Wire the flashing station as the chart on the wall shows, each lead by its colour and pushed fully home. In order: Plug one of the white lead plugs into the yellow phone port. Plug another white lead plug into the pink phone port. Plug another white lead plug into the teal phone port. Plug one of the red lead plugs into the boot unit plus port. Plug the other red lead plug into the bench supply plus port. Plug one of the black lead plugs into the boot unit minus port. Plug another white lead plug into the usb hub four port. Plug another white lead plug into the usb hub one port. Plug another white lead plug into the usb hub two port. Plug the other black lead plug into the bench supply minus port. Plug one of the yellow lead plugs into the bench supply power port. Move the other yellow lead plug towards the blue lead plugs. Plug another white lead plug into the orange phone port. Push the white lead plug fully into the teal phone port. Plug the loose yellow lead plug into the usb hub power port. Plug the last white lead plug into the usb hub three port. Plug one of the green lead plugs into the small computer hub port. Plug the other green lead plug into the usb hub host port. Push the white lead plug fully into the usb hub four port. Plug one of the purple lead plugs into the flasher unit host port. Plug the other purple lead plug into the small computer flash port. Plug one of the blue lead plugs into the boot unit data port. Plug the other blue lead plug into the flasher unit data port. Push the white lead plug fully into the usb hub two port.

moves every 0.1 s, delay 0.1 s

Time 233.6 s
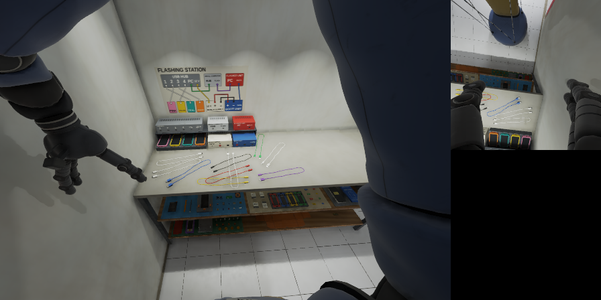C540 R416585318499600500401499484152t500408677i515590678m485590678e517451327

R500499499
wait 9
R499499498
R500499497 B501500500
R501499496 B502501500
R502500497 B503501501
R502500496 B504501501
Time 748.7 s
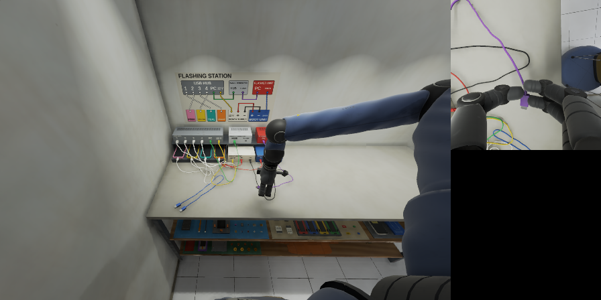C540 R548663367502600507475507403002t500485659i515505658m485514660e647540348

R475486521502531499500e467480521
R477487523502531499500e465479519
R478487526502530499500e464475517
R481487532502530499500e470483514
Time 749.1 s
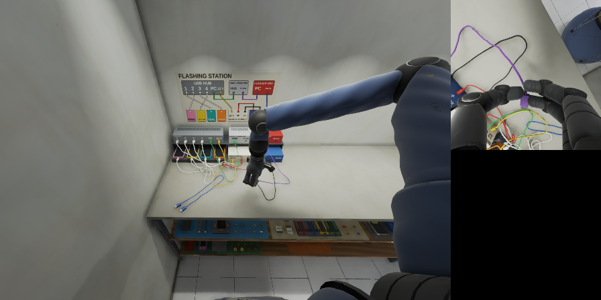C540 R538657377507599507434510425002t500485659i515505658m485514660e630530358

R486488538501529499500e474491512
R492489546501526499500e472483510
R497490551501523498500e474484509
R501492553501521498500e478496509
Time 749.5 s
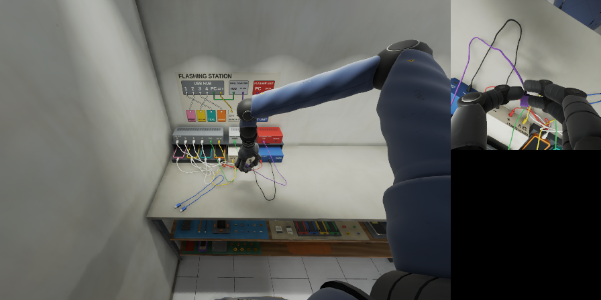C540 R533653396512599504410513459002t500485659i515504658m485514660e616521364

R504494555502518499500e484504508
R506496556502516499500e483507509
R506498555501514499500e478509511
R504502551501510499500e476512512
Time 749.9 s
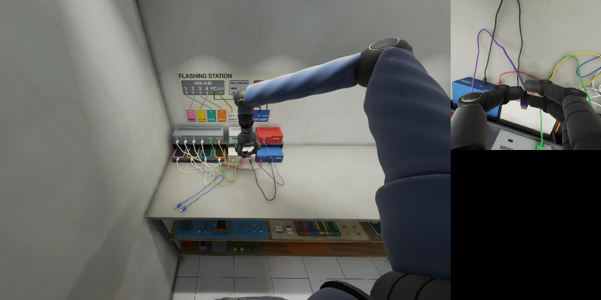C540 R535651420514599501402514485002t500485659i515504658m485514660e607520367

R503504546502506499500e477512511
R503505538502503500500e481511509
R502505529501501500500
R501504520
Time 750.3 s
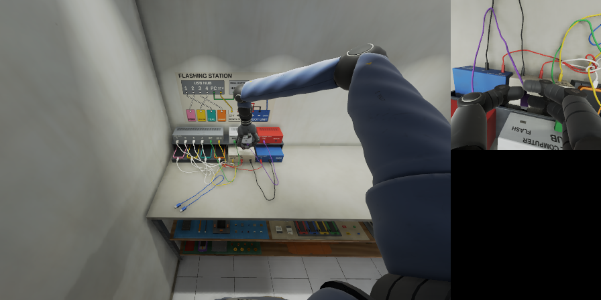C540 R537654439515599499401515495002t500485659i515504658m485514660e598524371

R500502512
R500501505
hold
R499499498501500500500
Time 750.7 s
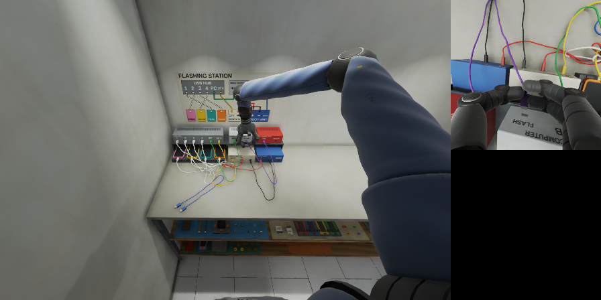C540 R538655445515599500401515494002t500485659i515504658m485514660e594526373

hold
R499499500501500500500
R498499503504500504500
R498500506507499508500
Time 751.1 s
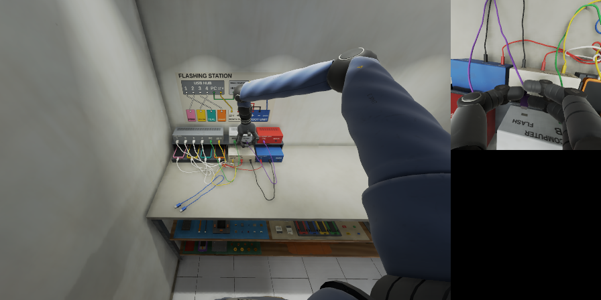C540 R537655445514599501401514495002t500485659i515504658m485514660e594526373

R499500505505499507500
R499501504
R498501504501500501500
R498501503
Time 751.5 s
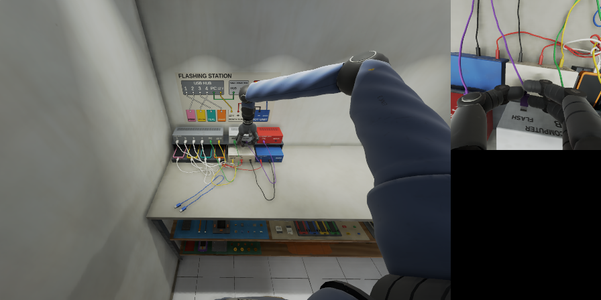C540 R536656448507600507400507494001t500485659i515504658m485514660e601528371

hold
hold
R500498499
hold
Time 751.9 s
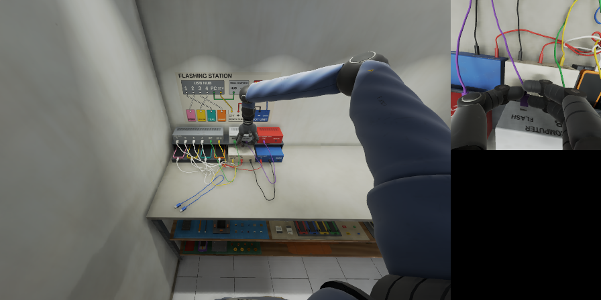C540 R537657449506600507400507495001t500485659i515504658m485514660e602529371

hold
R499499500
R499500502
R499500502500500498500
R499500502500500496500
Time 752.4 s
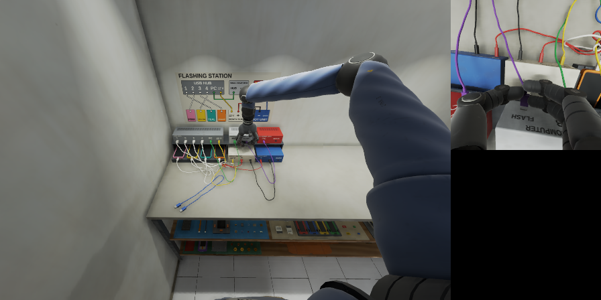C540 R537657450506600507400507495001t500485659i515504658m485514660e601529371

R499500501500500496500
R499499501500500497500
R499499501500500498500
R500499500501500498500
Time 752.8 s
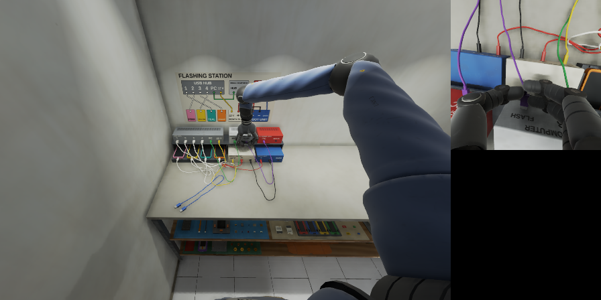C540 R537658451511599507401511495002t500485659i515504658m485514660e597529373

R500498500t500511493i500496498m500490496
hold
hold
hold
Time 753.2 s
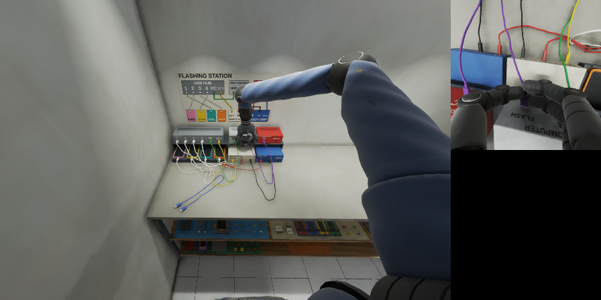C540 R537658451513599508401513495001t500485660i515504658m485514660e595529373

R499498500
R498498501500501498500
R498498502500501495500
R498498504
R498497505
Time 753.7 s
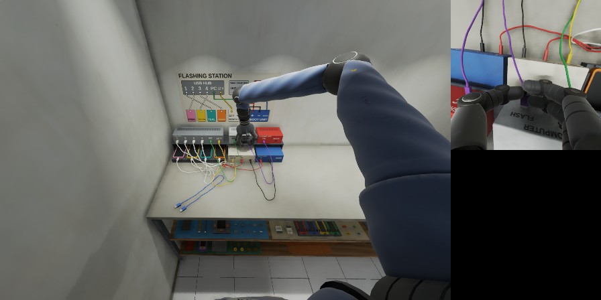C540 R537658452517598507402517495001t500485660i515504658m485514660e592529374

R499497506
R499498507
R499498507e492500502
R499498507
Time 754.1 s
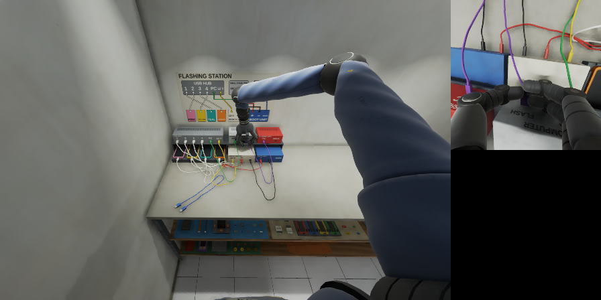C540 R537658453517598507402518495001t500485660i515503657m485514660e590529375

hold
hold
R499498502
R499498500
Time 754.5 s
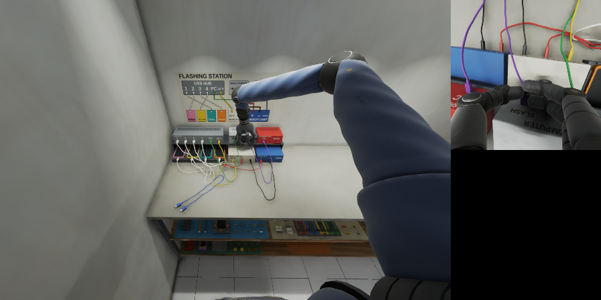C540 R537658454517598507402518496001t500485660i515504658m485514660e589528375

Rt500507495i500502500m500494497
Rt500498499i500511502m500502499
Rt500492499i500517502m500507500
Rt500491499i500516502m500508500
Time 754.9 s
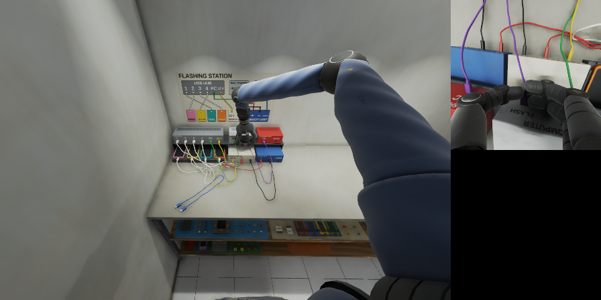C540 R537658453517598508402518495006t500484659i515510659m485515660e590528375

Rt500493500
Rt500498500i500504500
Rm500501500
hold
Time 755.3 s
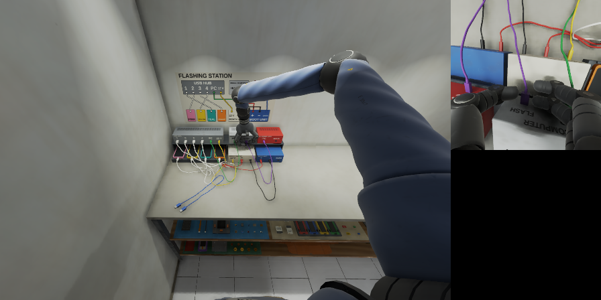C540 R537658453517598507402518495023t500476658i515522660m485522660e590528374

hold
hold
R499486494
R499475486
R500477469
